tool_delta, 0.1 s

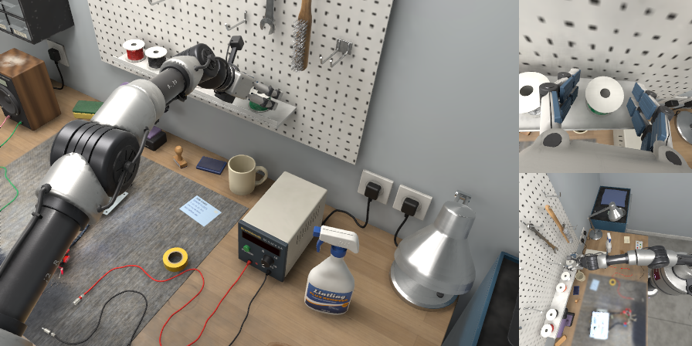R 19 651 972, 53 62 58, 74 0 -67, 86. Camera 998, 2 69 72, 100 -3 0

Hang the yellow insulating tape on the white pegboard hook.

R496500486
